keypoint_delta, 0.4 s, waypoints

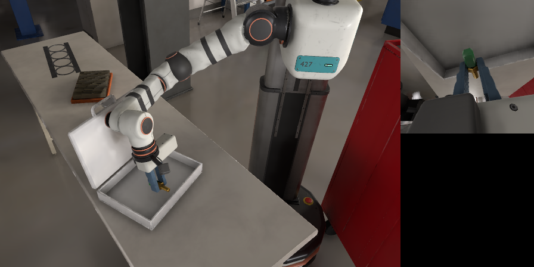R -122 700 605, 16 98 -12, 56 1 83, 20. Camera 1505, 0 64 77, 100 0 0

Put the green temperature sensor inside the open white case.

R486535514510501520487500487
